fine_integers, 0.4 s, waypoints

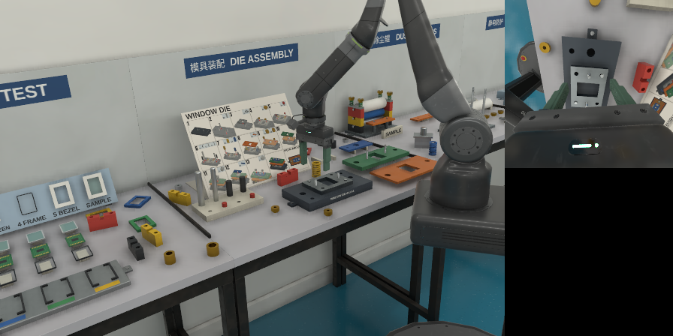R 465 -52 115, 0 0 -100, 90 -44 0, 79. Base. Camera 127 1199 600, 38 -86 -35, -92 -38 -7
46494,-5152,11484,-26612,-16667,-38,7896,0,0,0

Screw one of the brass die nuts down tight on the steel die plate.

51362,1548,9350,-24036,-20213,-9,6131,8,-7,0
